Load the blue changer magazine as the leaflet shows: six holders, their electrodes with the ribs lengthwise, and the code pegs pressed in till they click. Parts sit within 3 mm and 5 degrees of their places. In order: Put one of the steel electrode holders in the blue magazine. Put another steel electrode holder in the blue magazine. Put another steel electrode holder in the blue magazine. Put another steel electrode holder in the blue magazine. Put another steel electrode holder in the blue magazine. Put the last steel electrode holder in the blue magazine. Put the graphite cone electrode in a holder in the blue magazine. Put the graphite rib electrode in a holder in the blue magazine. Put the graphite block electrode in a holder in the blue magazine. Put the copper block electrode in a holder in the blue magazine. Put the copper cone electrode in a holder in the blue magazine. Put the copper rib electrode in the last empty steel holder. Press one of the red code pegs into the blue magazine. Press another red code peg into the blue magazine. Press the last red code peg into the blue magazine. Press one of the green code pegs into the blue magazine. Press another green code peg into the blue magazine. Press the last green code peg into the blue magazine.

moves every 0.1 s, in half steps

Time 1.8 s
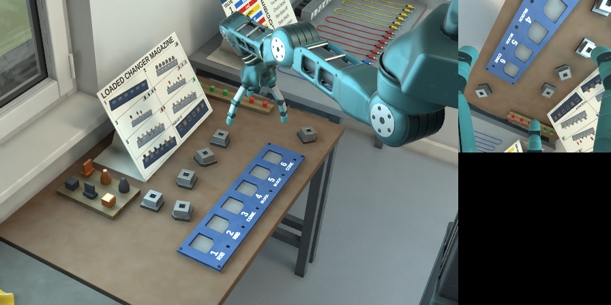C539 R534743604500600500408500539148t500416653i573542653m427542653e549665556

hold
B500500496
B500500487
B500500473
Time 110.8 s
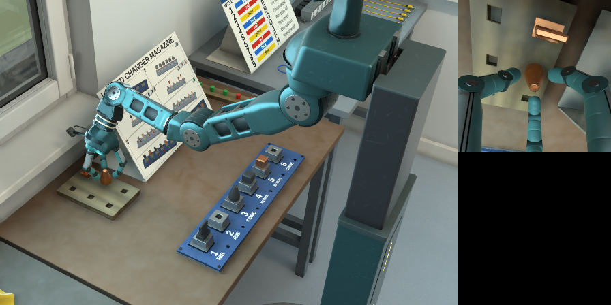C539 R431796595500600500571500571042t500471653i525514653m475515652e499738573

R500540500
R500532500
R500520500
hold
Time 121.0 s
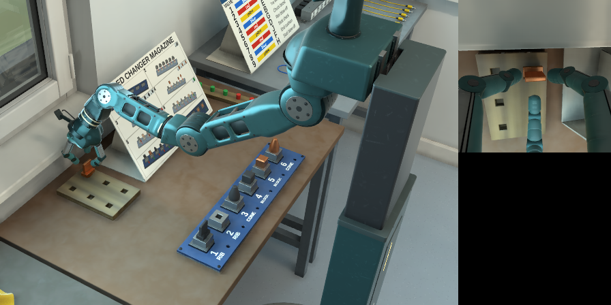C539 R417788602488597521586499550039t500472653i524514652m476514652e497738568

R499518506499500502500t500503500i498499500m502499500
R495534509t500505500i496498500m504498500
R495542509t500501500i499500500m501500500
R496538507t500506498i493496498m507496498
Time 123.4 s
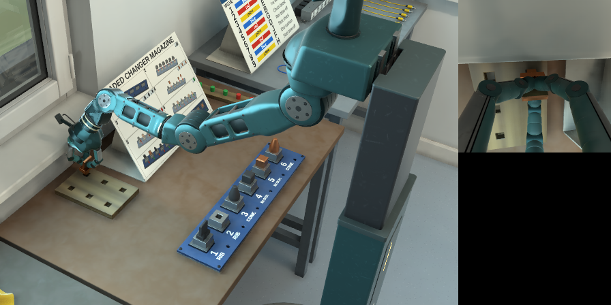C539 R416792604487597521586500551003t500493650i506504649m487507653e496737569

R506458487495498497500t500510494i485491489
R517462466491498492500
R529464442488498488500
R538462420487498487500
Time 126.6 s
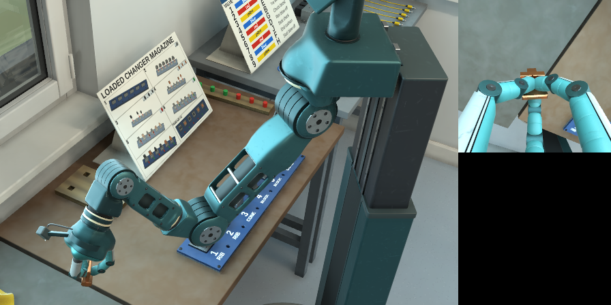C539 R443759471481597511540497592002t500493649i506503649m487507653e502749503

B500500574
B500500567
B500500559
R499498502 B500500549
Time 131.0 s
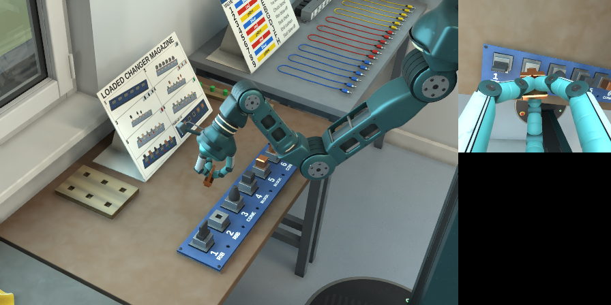C539 R505759562487598518574497567002t500493649i506503649m487507653e572749562

B513499433
B511499441
B509499450
B507499460
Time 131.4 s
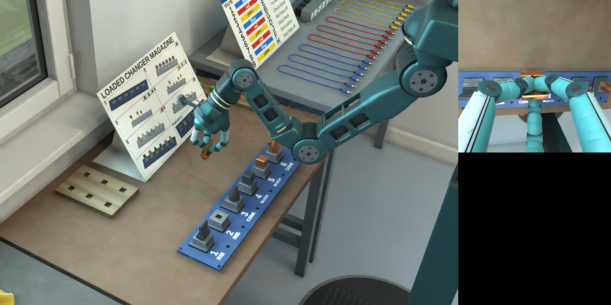C539 R503759587490598520584497554002t500493649i506503649m487507653e570749577

R502498497502500501500 B505500471
B503500482
R500498496
hold
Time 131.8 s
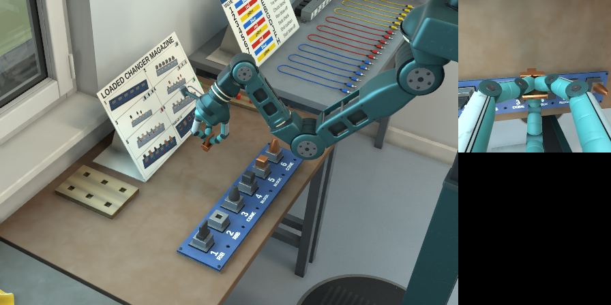C539 R503759594491597521587497550002t500493649i506503649m487507653e570749582

R499498497
hold
hold
hold
R505510484495500497500
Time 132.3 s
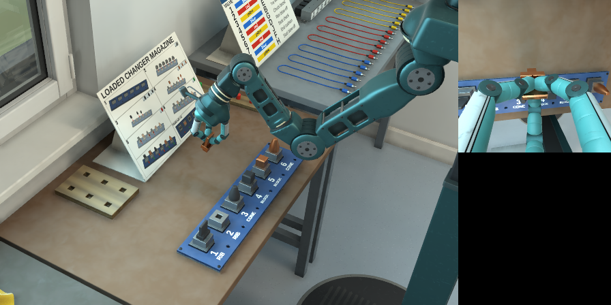C539 R503759593491597521587497550002t500493649i506503649m487507653e570749582

R509522463489500495500
R516540437486500496500
R520550418488500497500
R523560406492500498500
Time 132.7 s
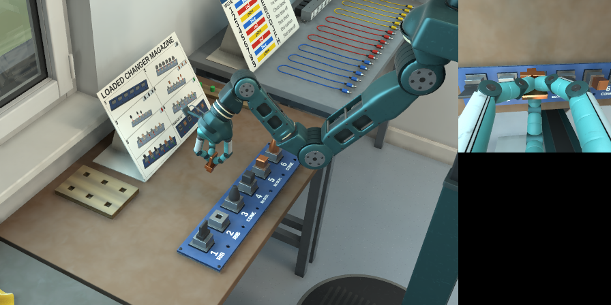C539 R507768579494599512586499550002t500493649i506503649m487507653e574753577

R524564404
R523560409504498505500
R521554421509498508500
R515548448509500508500
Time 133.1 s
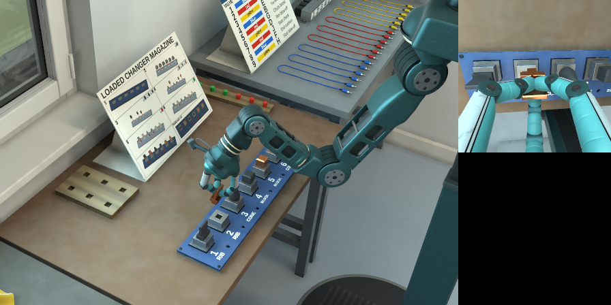C539 R511781561491598516586500551002t500493649i506503649m487507653e585760568

R509540475507500504500
R502524492
hold
R500500500
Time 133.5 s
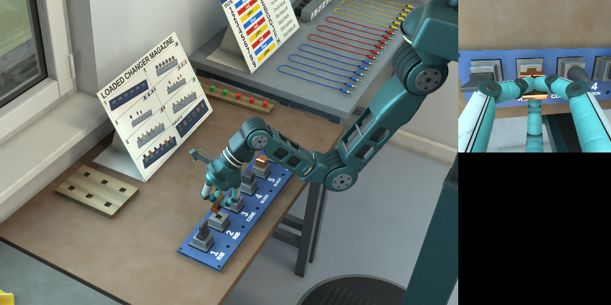C539 R512785560490598518586500551002t500493649i506503649m487507653e589763566

hold
R503498499498500499500
R499500502493500489500
R496500502488500478500
R493500503484500473500
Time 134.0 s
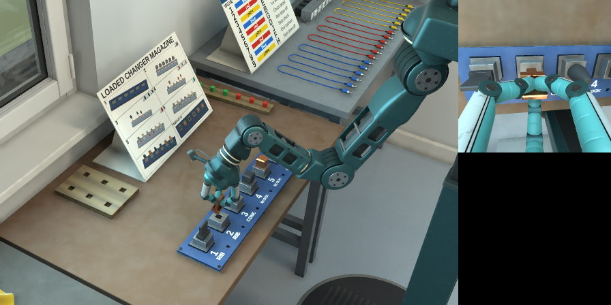C539 R512785560497599514586495551002t500493649i506503649m487507653e585761567

R496500502484498473500
R499500502489498484500
hold
hold
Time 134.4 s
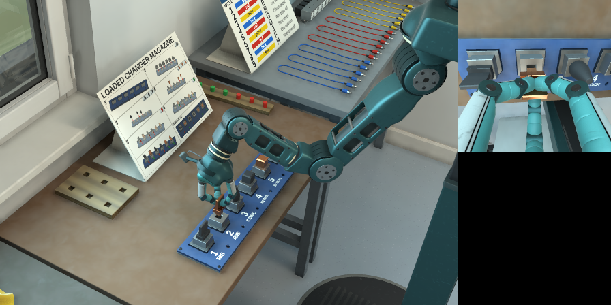C539 R511786560510599506584489552002t500493649i506503649m487507653e579757569

hold
R502506501500502500500
R501514503
R501518503502502501500
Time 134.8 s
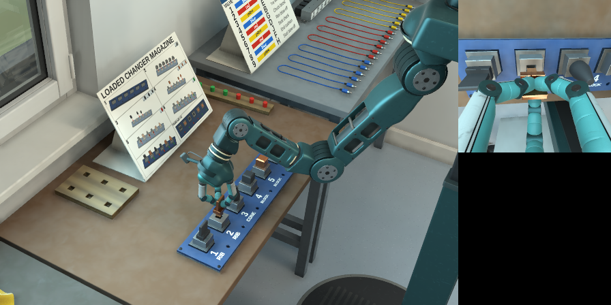C539 R512787560510599506585489552002t500493649i506503649m487507653e580758569

R500514500
R501508498
R500502500
hold
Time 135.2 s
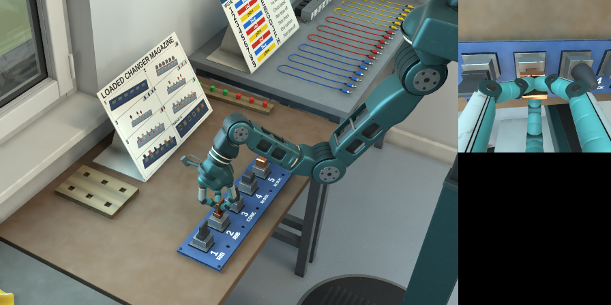C539 R512790560509599506585489551002t500493649i506503649m487507653e581759569

hold
hold
R500510500
R500520500
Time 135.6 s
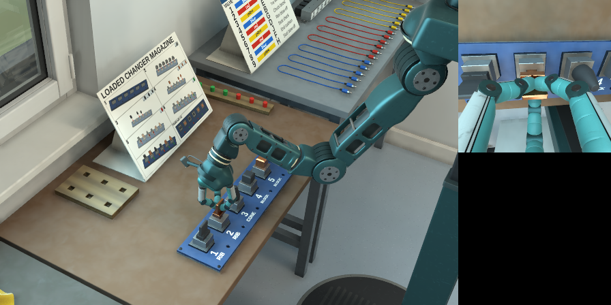C539 R512791560509599506585489551002t500493649i506503649m487507653e581759569

R502518501
hold
hold
R500502500i486492490m522487485
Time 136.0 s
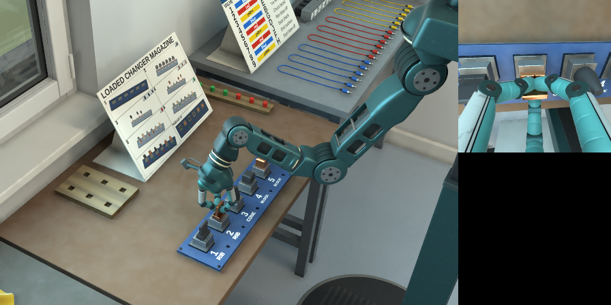C539 R512792560509599506585489551002t500493649i506503649m487507653e582759569

R500504500t500504497i492495494m516491490
Rt500493501i504502500m503498496
R502498501t500486503i512507503m495503499
R502482501t500485503i514508504m493504500
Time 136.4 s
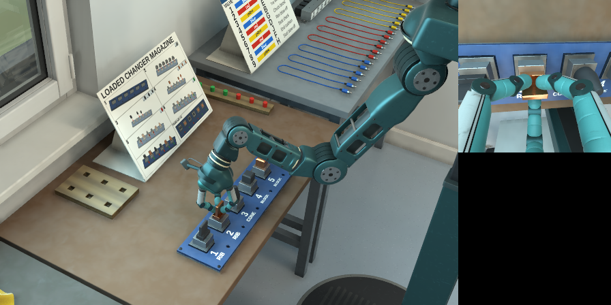C539 R512792560509599506585489551015t500483651i512507650m485509651e582759569

R501462503t500489502i513508503m493504501
R499456513498504499500t500496501i506503502m496502501
R497460531498508499500i501501500
R498472564497514498500t500501500
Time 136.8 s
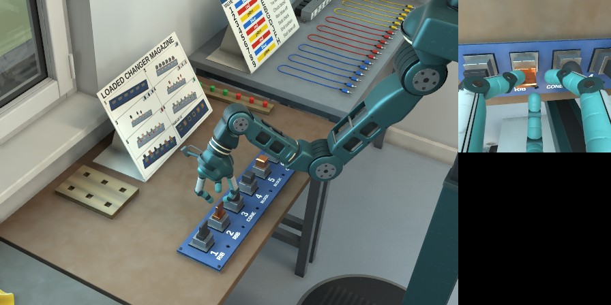C539 R511784564509599505587489548030t500477653i521512653m480512652e579757570

R501482597497518498500m501500500
R507492617497522498500i499499500
R513498623497522498500
R519504625498522499500
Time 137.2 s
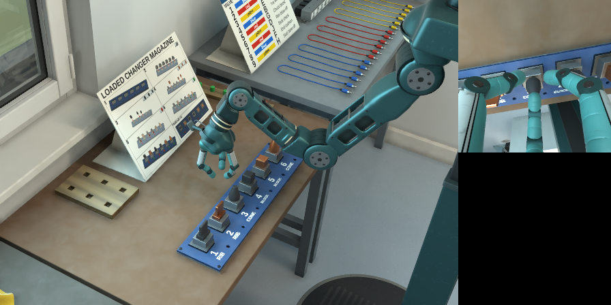C539 R513782588511599500593489535028t500477652i520511652m481511652e579756580

R525506623498522499500
R530508622501522498500
R533508622501520498500
R538508622502520501500
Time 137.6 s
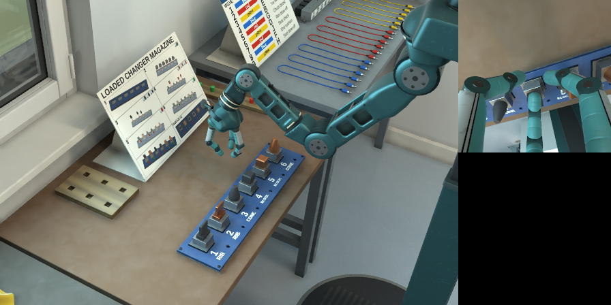C539 R519784614512599498597489520028t500477652i519511652m481511652e582756591

R539510620501522503500
R539512620502522501500
R540512618502522501500
R541510620502522501500
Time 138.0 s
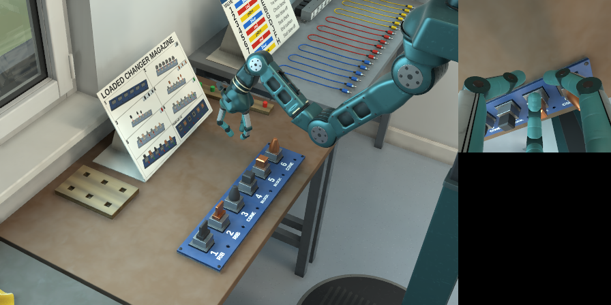C539 R528786639510599496599490504028t500477652i519511652m481511652e586755602

R542512618501522503500
R543512616502520501500
R545512617503520502500
R545510617503522502500
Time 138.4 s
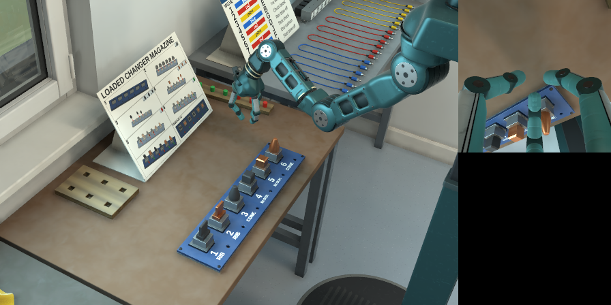C539 R536789663508600495599491489028t500477652i519511652m481511652e589750614

R545510617503522502500
R546510615506524506500
R546510615507524507500
R546512608506524509500
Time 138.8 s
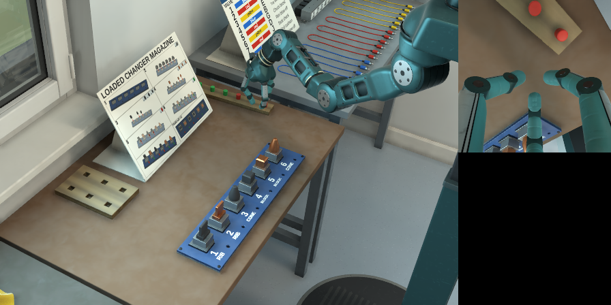C539 R546791687504600497596495472028t500477652i519511652m481511652e593743626

R543514597506524509500
R533524568506518506500
R519526538505510503500
R508520514
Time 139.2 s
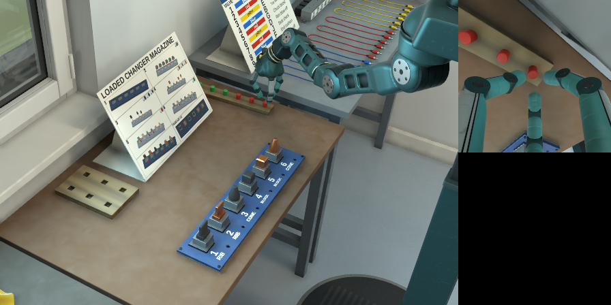C539 R552796700500600499592499461028t500477652i519511652m481511652e596737634

hold
hold
R498500499502500501500
hold
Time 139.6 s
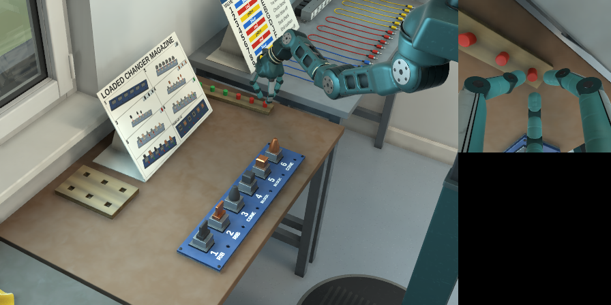C539 R552796700500600500592500461028t500477652i519511652m481511652e597737634

hold
R496510500
R494522499
R494528499
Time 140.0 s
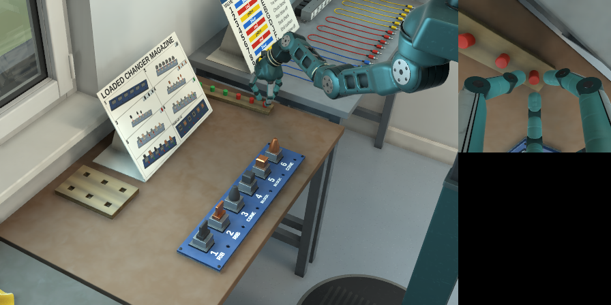C539 R551799700500600500592500461028t500477652i519511652m481511652e596737634

R497526501
R500516500
hold
hold
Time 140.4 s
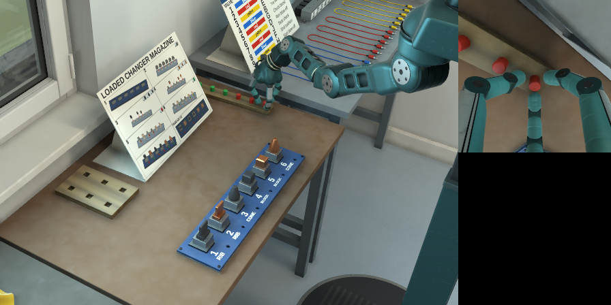C539 R551802700500600500592500462028t500477652i519511652m481511652e596736634

R500500500
hold
Rt500503500i498499500m502499500
Rt500508500i493496500m507496500
Ri494497500m506497500
